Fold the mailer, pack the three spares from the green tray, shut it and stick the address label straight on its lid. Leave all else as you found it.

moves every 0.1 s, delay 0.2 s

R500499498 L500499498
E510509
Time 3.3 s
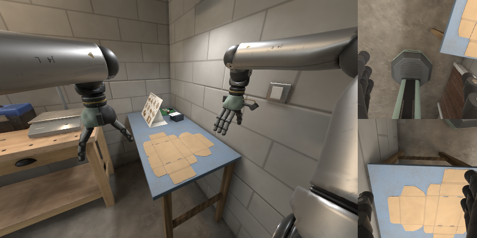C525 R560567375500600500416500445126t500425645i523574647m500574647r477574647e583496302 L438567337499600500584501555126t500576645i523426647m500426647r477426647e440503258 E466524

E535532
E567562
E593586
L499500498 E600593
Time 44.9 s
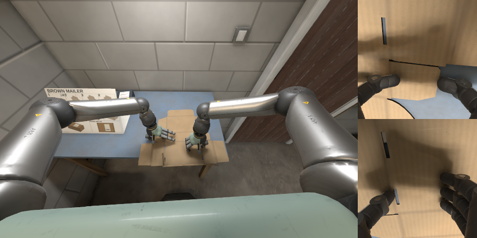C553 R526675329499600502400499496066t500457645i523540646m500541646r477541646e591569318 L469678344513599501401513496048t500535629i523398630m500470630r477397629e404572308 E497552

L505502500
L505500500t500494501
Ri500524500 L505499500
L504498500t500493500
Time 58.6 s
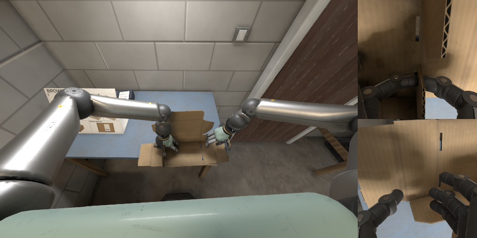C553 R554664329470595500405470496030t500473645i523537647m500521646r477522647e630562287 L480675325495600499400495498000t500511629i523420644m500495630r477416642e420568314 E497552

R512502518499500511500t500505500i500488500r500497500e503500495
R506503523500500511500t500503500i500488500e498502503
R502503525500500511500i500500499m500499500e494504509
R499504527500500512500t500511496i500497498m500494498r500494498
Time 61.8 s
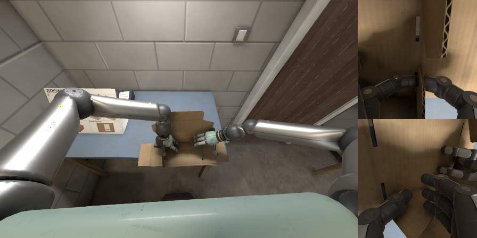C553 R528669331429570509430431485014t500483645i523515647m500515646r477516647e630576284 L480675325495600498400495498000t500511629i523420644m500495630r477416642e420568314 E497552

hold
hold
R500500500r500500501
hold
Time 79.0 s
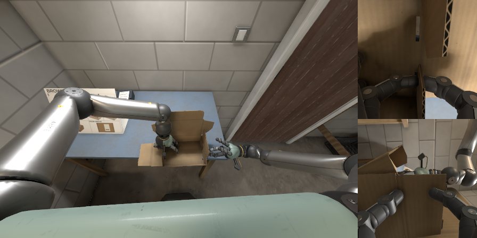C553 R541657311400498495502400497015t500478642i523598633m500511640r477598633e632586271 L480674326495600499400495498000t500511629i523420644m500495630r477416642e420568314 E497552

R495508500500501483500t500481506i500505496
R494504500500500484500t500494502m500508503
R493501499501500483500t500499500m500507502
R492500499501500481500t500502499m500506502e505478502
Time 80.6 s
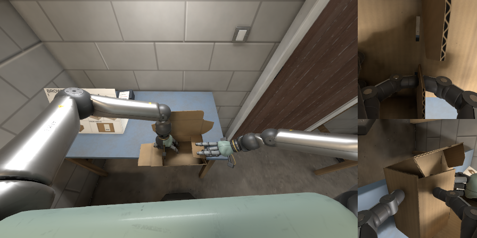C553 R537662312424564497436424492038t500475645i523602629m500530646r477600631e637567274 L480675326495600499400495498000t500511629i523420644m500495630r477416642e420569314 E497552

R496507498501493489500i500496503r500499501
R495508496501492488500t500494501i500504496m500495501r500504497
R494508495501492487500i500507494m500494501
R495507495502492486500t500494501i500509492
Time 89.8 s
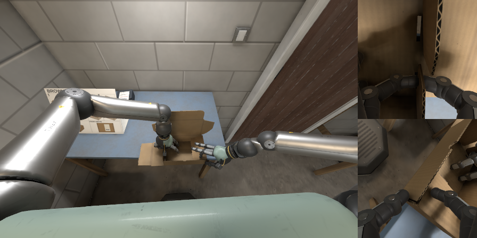C553 R536664304440580503435448555030t500479643i523596635m500527646r477594636e638567273 L480675326495600500400495497000t500511629i523419644m500495630r477418643e420569314 E497552

R501501503505491497500t500499500m500496499
R501501504505488499500t500497501i500506494m500500501r500507494
R501501504506487501500t500503500i500505496m500493500r500509493
R500501504506487502500i500503498r500507494
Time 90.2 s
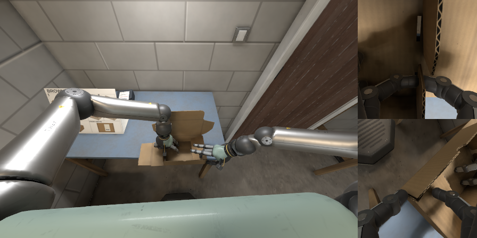C553 R536664305443582501424448540035t500476644i523598633m500529646r477594637e636567276 L480675326495600500400495497000t500511629i523419644m500495630r477418643e420569314 E497552

R500501504507487502500i500498502m500493499r500504496e497498506
R499501504508486502500i500498502
R499501504510485503500t500504499m500492498r500502498
R499501505510486504500m500493499
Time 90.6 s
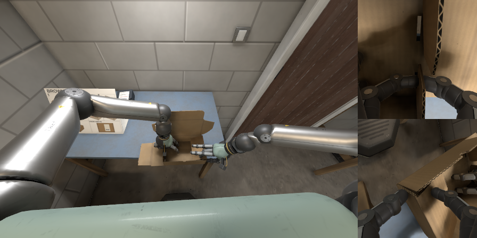C553 R536664306441581498420442518031t500478644i523599633m500527646r477595635e636566277 L480675326495600500400495497000t500511629i523419644m500495630r477418643e420569314 E497552

R498501505509486503500t500504499
R498501506508486500500i500499500r500503497
R498501507508486499500i500499501r500503498
R498501507508486499500i500498501r500502498
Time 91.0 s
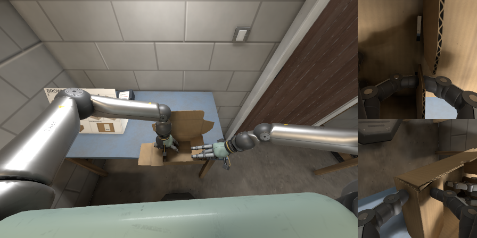C553 R536664308440580496420440494029t500479644i523598633m500526646r477594636e635566279 L480675326495600500400495497000t500511629i523419644m500495630r477418643e420569314 E497552

R498501505505490499500i500495504r500502499
Rt500503500r500499500
Rt500502500i500494504m500496499
R498500502501500501500t500501501i500497502m500497500
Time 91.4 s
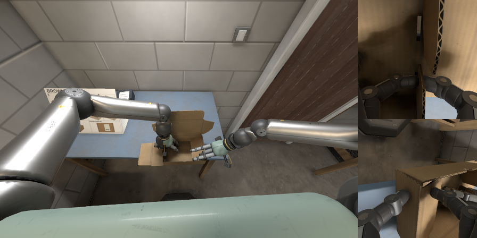C553 R536664309442581494421442481029t500479644i523594636m500526646r477594636e633565282 L480675326495600500400495497000t500511629i523419644m500495630r477418643e420569314 E497552

Ri500499500m500498500r500497502
Rt500500501m500499500r500499501
R498501501i500503498r500501500
Ri500504497m500499500r500503498
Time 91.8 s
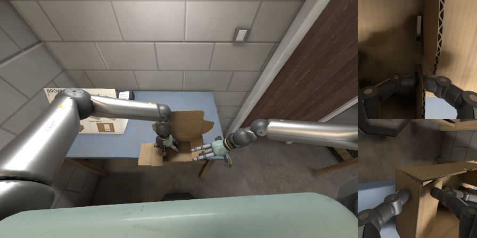C553 R536664310442581494421442481030t500479645i523591638m500527646r477592637e633565281 L480675326495600500400495497000t500511629i523419644m500495630r477418643e420569314 E497552

Ri500504497r500504497
R497501501500499497500i500501499m500499500r500501499
R495502501501497491500i500498501m500499500r500499501
R494502501502495485500t500499500i500497502m500501500e480494531
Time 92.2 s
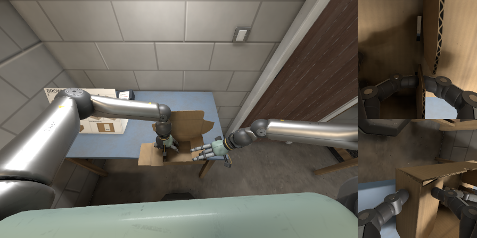C553 R536664310443582494420443481032t500478645i523595635m500528646r477596635e633565282 L480675326495600500400495497000t500511629i523419644m500495630r477418643e420569314 E497552

R493502501502494483500
R493503500502494483500m500499500
R494504499503496485500m500499500
R495504498503497487500t500498500m500501500
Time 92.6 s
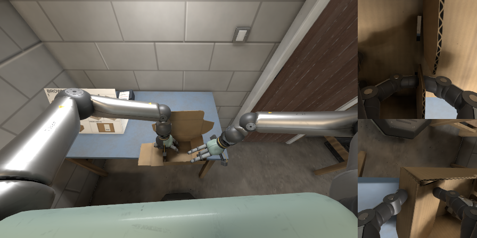C553 R534665310464593493411463473036t500476645i523592637m500530646r477594637e624563295 L480675326495600500400495497000t500511629i523419644m500495630r477418643e420569314 E497552

R496504498503497488500t500498499
R496504498504498488500t500497499m500502500
R496504498504499489500
R497503498503500489500
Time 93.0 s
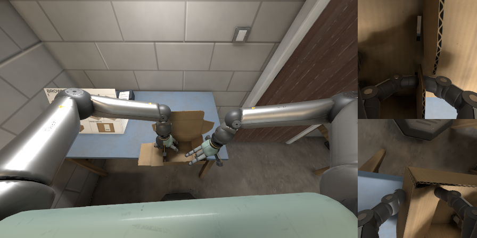C553 R533666310484599499407484468043t500473645i523592637m500533646r477594637e613562305 L480675326495600500400495497000t500511629i523419644m500495630r477418643e420569314 E497552

R498503498503500489500m500499500
R497504498503500489500t500496500i500505497m500499500r500504497e465497522
R497504499503500490500t500495500i500507495
R498503499502503492500t500505499i500508494m500492499r500508493
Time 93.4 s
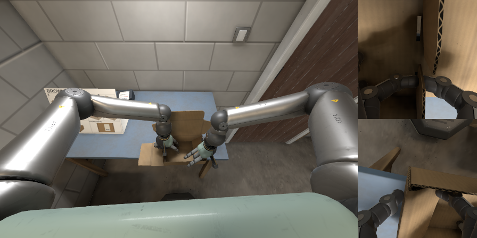C553 R532667309499600504405500468046t500470645i523595635m500534646r477595636e600562314 L481675326495600500400495497000t500511629i523419644m500495630r477418643e421569314 E497552

R500502501501508496500t500507499i500503498m500491499r500505496
R501502503500511499500i500499500r500503498
R501501503500512500500t500507499i500497502m500492499r500501499
R500501503500511500500t500508499m500492499r500499500
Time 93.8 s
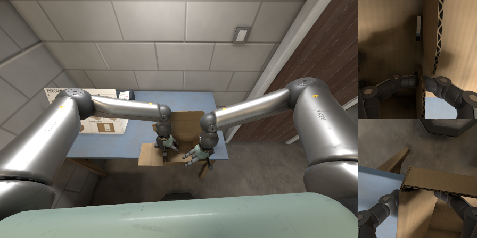C553 R532668310505600504403506477041t500471644i523600632m500530646r477599632e593562317 L481675326495600500400495497000t500511629i523419644m500495630r477418643e421569314 E497552

R499501503500508500500t500509498i500497503m500490498r500498502
R499500504500506500500t500509498i500496503m500489498r500495504
Rt500510498i500494505m500488497r500494505
Rt500509498m500492498r500494505
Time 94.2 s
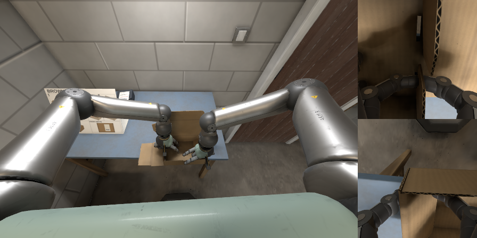C553 R532668310505600504401506486034t500474644i523597634m500525645r477597634e593562318 L480675326495600500400495497000t500511629i523419644m500495630r477418643e421569314 E497552

Rt500507499i500493505m500498500r500494504
Rt500505499i500494505m500502501r500497502
R499501504500502500500t500503499i500497503m500501500r500499500
R499501503500498500500t500501500i500501500m500499500r500505497
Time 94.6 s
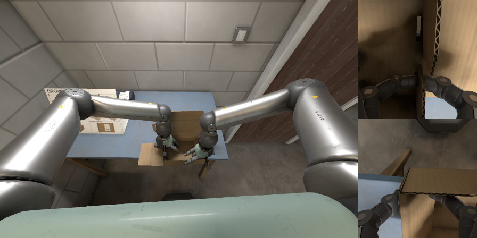C553 R532668310505600504401506486032t500473645i523597634m500524645r477589640e593562318 L480675326495600500400495497000t500511629i523419644m500495630r477418643e421569314 E497552

R499502502500496501500t500500499i500501499m500499500r500505497
R500502502500498502500i500499500
R502501501500500502500t500506499i500504496m500496500r500513490
R503501501500500502500t500513497i500499500m500486497r500508493
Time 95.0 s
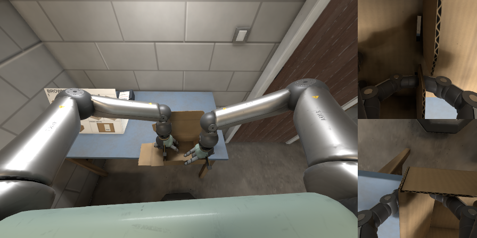C553 R532668310503600504402504481036t500472645i523597634m500525645r477592638e594562317 L481675326495600500400495497000t500511629i523419644m500495630r477418643e421569314 E497552

R503503501499500502500t500521493i500496503m500472489r500504497
R503504501t500530487m500458477r500497502
R502505501500500500500t500531485i500493505m500462477r500496503
R502505501t500531485i500493505m500468482r500495504
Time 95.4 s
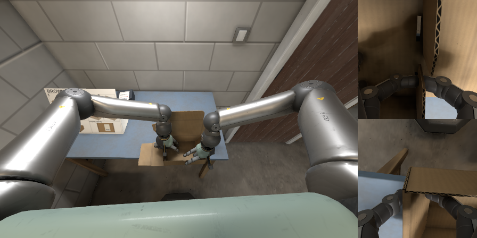C553 R534669310501600504402502481016t500479643i523596634m500513642r477595636e597563315 L480675326495600500400495497000t500511629i523419644m500495630r477418643e420569314 E497552

R504506502500499498500t500532485m500467481r500493504
R507506503500497497500i500493504r500494504
R508506504500497497500t500530485i500493504m500464478
Ri500493504r500494503
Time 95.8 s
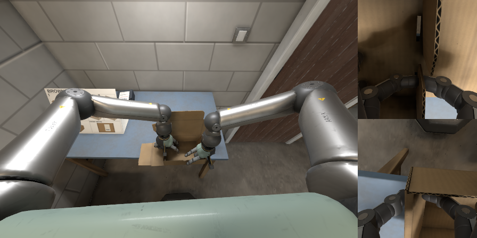C553 R534669311502600504402503479016t500481643i523591637m500514642r477588640e598563316 L481675326495600500400495497000t500511629i523419643m500495630r477418643e421569314 E497552

R506506503i500494503r500495503
hold
Ri500495503r500496502
Rr500498501
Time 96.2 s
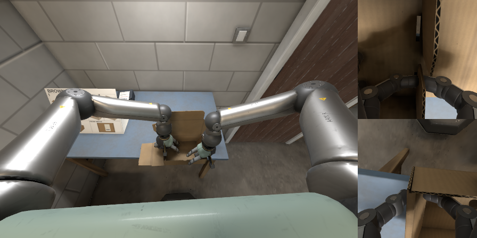C553 R535669311502600504402503478016t500482643i523586640m500515642r477582644e598563316 L481675326495600500400495497000t500511629i523419643m500495630r477418643e421569315 E497552

hold
Ri500495503r500498500
R506507502501499497500
R506509502
R506512502i500495503r500498501
R506515503
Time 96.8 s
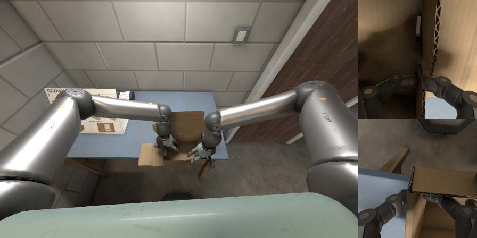C553 R535669312502600505403503478016t500482643i523584642m500515642r477579644e598563316 L481675326495600500400495497000t500511629i523419643m500495630r477418643e421569315 E497552

R506516503i500495503
hold
hold
R506507503500499495500e489501506
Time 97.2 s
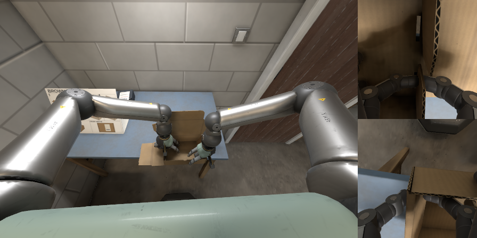C553 R535669312502600505403503478016t500482643i523583642m500515641r477578645e598563316 L481675327495600500400495497000t500511629i523419643m500495630r477418643e422569315 E497552

R506500503e487494507
R506498503500499500500
R505497502499499506500
R505496500498499509500
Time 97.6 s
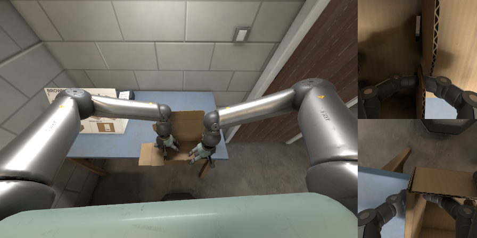C553 R536668312501600504403502477015t500482643i523582643m500514643r477578645e598561315 L481675326495600500400495496000t500511629i523418643m500495630r477417643e421569314 E497552

R504495499497499509500 L498512497
R502495499498500507500
R500496500499500504500t500529485i500497501m500462475
hold
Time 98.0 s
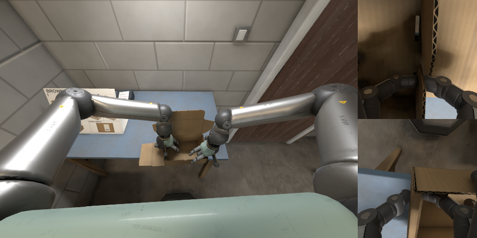C553 R536668311491600502403491476010t500484643i523580644m500511643r477578645e608561308 L481675326495600500400495496000t500511629i523417643m500495630r477417642e420569314 E497552

Rt500529484
Rt500529484m500468478
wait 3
R500497500500497500500
R502498500500495498500
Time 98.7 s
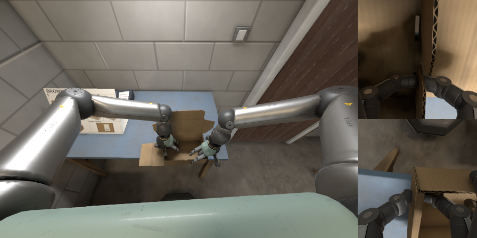C553 R537668312490599501403490476003t500486643i523579644m500507642r477578645e609561308 L481675326495600500400495496000t500511629i523417643m500495630r477417642e421569314 E497552

R502500500501497495500
R501500500502499492500m500466476
R500502499502500491500
R500504499502500491500
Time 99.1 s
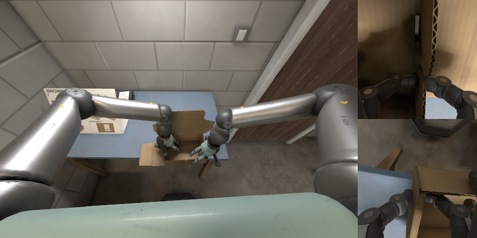C553 R537668312496600503404497472003t500487643i523578645m500508643r477578645e605561311 L481675326495600500400495496000t500511629i523417643m500495630r477416642e421569314 E497552

R500506499502500492500
R500508499502500492500
R501508500
hold
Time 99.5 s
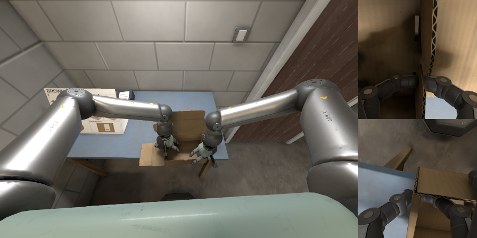C553 R537669312507600506404509472003t500487643i523578645m500507641r477578645e595562317 L481675326494600500400494496000t500511629i523417643m500495630r477416642e421569314 E497552

R502508500
hold
hold
R502503500499497503500
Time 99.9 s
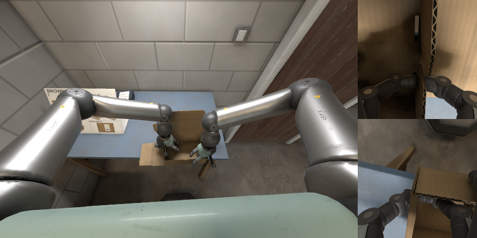C553 R537669312508599506404510472003t500486643i523578645m500507641r477578645e594562317 L481675326495600500400495496000t500511629i523417642m500495630r477416642e421569315 E497552

R503499500498495506500
R503498500498494506500
R502498500499494504500
R501500500500496500500
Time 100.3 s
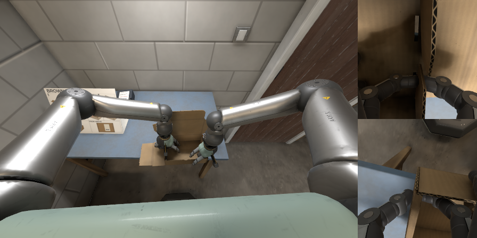C553 R537668312501600504406502466003t500487643i523578645m500508642r477578645e601561313 L481675326495600500400495496000t500511629i523417642m500495630r477416642e421569314 E497552

R500502500502499496500
R500504499502500493500
R500506499502499493500t500527484m500465475
R500508500502499494500
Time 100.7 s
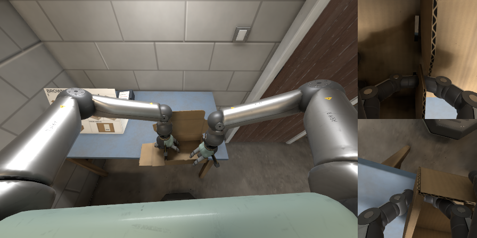C553 R537669312506600506407508465003t500487643i523578645m500508642r477578645e598561315 L481675326495600500400495496000t500511629i523417642m500495630r477416642e421569314 E497552

R501509500502499495500
R501509500m500466478
hold
hold
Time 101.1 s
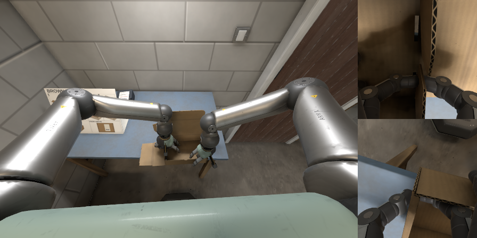C553 R537669312511599508407513465004t500486643i523578645m500507641r477578645e592562318 L481675326495600500400495496000t500511629i523417642m500495630r477416642e422569315 E497552

R502505500499500501500t500524487i500499501m500472484r500499500e504500499
R503501500498500504500t500519491m500479490e513498494
R502499501498500505500t500515493m500484493
R502497500498499504500t500512495m500487495
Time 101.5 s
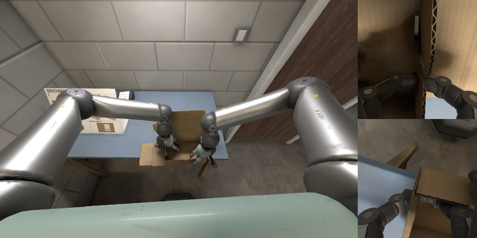C553 R537668312507600506406508466004t500486643i523577645m500508642r477577645e595561317 L481675326495600500400495496000t500511629i523417642m500495630r477416642e421569314 E497552

R501497500t500510496m500489496r500501500
R500498500500499501500t500509497m500490496
Rt500508497m500490496
Rt500507497m500491496
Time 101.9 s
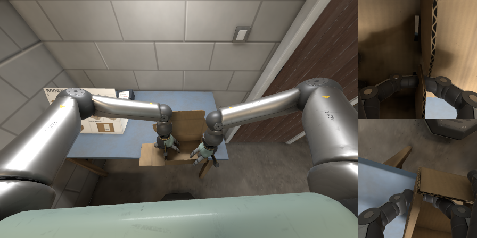C553 R537668312504600505406505465005t500486644i523577646m500509643r477578645e598560315 L481675326495600500400495496000t500511629i523417642m500495630r477416642e421569314 E497552

hold
Rt500506497m500492496
R500499500501500500500
R500499499505500500500t500506498m500492497
R500499498509499499500t500507498m500490497
R501499498511499499500
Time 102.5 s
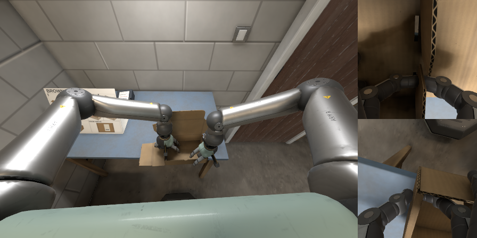C553 R537668312503600506406505465006t500486644i523577646m500509643r477578645e599561315 L481675326495600500400495496000t500511629i523417642m500495630r477416642e421569314 E497552

R501500498510500500500m500490496
R500500498508500500500
R500500498507500500500
Rt500508497m500488495
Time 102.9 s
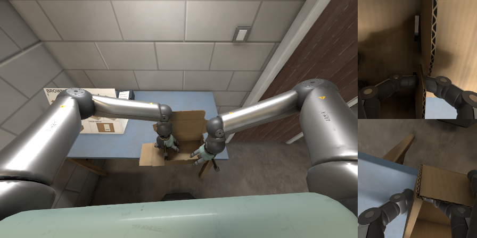C553 R537668312504597522407511466006t500486644i523577646m500510644r477578645e596562316 L481675326495600500400495496000t500511629i523417642m500495630r477416642e421569314 E497552

hold
hold
R500499500496501501500t500516493i500504498m500477487r500503498
R500499500493502502500t500526486i500505497m500465475r500504498
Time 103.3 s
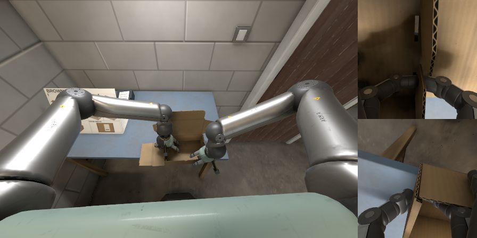C553 R537668312504597526407512467005t500486644i523577646m500510644r477578645e596563316 L481675326495600500400495496000t500511629i523417642m500495630r477416642e421569314 E497552

R500499500494501502500t500528484i500502499m500463472r500502499
R500499499498500500500t500528484m500462471r500499500
R500501499501501496500t500529483i500498501m500460469r500498501
R499503498502501493500i500498501r500498501e470499513
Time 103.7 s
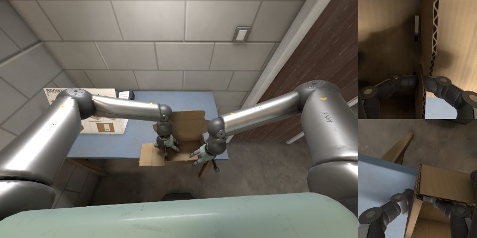C553 R537668312502598519406508468003t500488644i523580644m500509644r477580644e598562314 L481675326495600500400495496000t500511629i523417643m500495630r477416642e421569314 E497552

R498506498503501491500t500528483
R499508498503501491500e461501515
R500509499502501494500e468500509
R501510499501500496500t500531481i500499500m500463474e479500506
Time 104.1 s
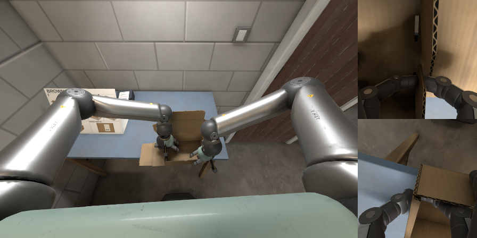C553 R537668312513596523407520470003t500486644i523579645m500508643r477578645e585561320 L481675326495600500400495496000t500511629i523417642m500495630r477416642e421569314 E497552

Re487501503
hold
hold
R502510499499500499500
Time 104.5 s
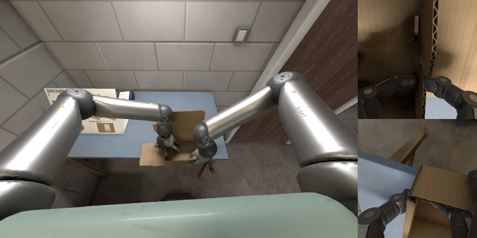C553 R537668312516596524407523471004t500486644i523577645m500508642r477578645e580559323 L481675326495600500400495496000t500511629i523417642m500495630r477416642e421569315 E497552

hold
hold
R501504499
R501499499t500529483m500466477r500499500e494493502
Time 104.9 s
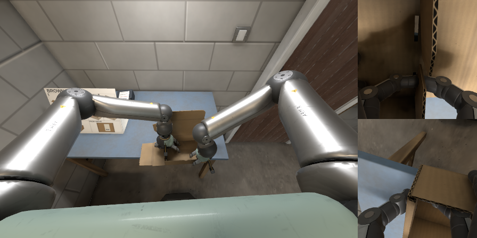C553 R537668312516596524407523472004t500486644i523577645m500508642r477578645e580559323 L481675326495600500400495496000t500511629i523417642m500495630r477416642e421569315 E497552

R501499499500499499500t500525487m500470482
R501499499t500518492m500478489
Rt500506498m500492497r500501500
Rt500499500m500499500
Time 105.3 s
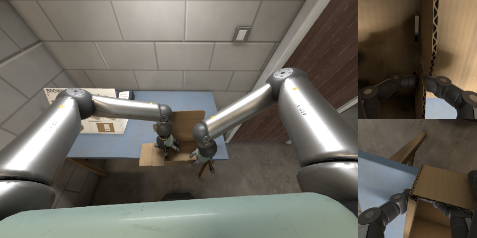C553 R537668311516596523407523471004t500486644i523577645m500508643r477577645e578557322 L481675326495600500400495496000t500511629i523417642m500495630r477416642e421569314 E497552

R500499499m500500499
Rt500499499m500500499
Rm500500499
Rt500499499m500501499
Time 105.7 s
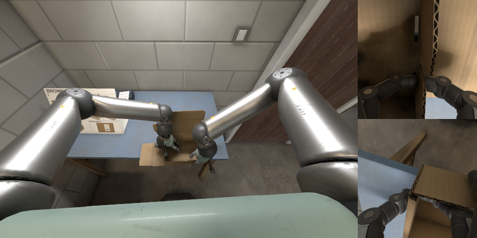C553 R537668311517596523407523471008t500484645i523577645m500510644r477578645e578557322 L481675326495600500400495496000t500511629i523417642m500495630r477416642e421569314 E497552

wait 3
Rm500499500
hold
hold
Rt500495501i500507497m500506502r500507497
Rt500494501i500516491m500511503r500514492
Rt500494501i500517491m500511503r500516490
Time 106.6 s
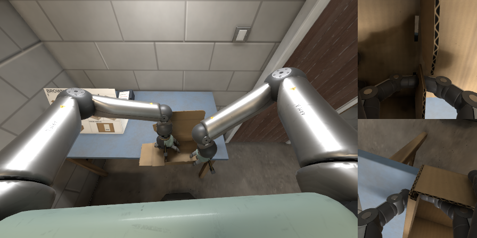C553 R537668311517596524407524471014t500481644i523581644m500513644r477581644e578557322 L481675326495600500400495496000t500511629i523417642m500495630r477416642e421569314 E497552

Ri500516490m500507502r500516489
Ri500511492r500511492
Rt500498500i500507494r500508494
R500493500499500501500
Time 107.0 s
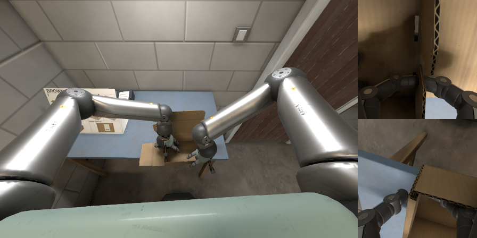C553 R537668311517596524407524471027t500477645i523599632m500522646r477599632e578557322 L481675326495600500400495496000t500511629i523417642m500495630r477416642e421569314 E497552

R501480501497500504500i500503497r500503498
R502470502494501507500i500503497
R503467503490502509500r500501499
R504472509489506509500i500504496
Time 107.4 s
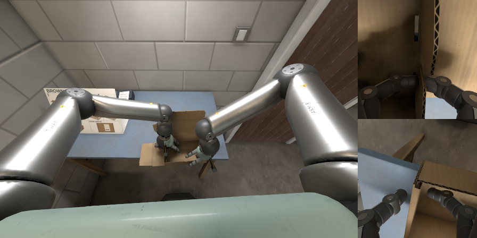C553 R537659312511598517406515470028t500476645i523600632m500522646r477602630e586551320 L481675326495600500400495496000t500511629i523417642m500495630r477416642e421569314 E497552

R507484517491511507500
R509495522493514504500r500502498
R510498524494516503500
R508499518495512502500
